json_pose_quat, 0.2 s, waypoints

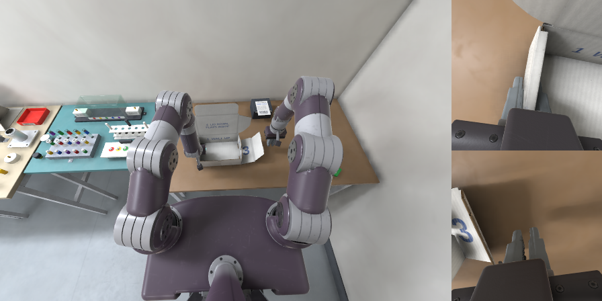R 481 -260 83, -1 0 -100, 3 -100 0, 11. L 483 134 25, 49 2 -87, 5 -100 0, 14. Base. Camera 8 -3 850, 49 -2 -87, -3 -100 0
{"right": {"position": [0.481, -0.260, 0.083], "rotation": [0.002, -1.000, -0.017, 0.006], "gripper": 0.011}, "left": {"position": [0.483, 0.134, 0.025], "rotation": [0.006, -0.967, -0.022, -0.253], "gripper": 0.014}, "base": [0.000, 0.000, 0.000]}

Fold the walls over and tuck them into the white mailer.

{"right": {"position": [0.482, -0.247, 0.060], "rotation": [0.001, -1.000, -0.019, 0.005]}, "left": {"position": [0.482, 0.134, 0.018], "rotation": [0.006, -0.965, -0.023, -0.261], "gripper": 0.010}}
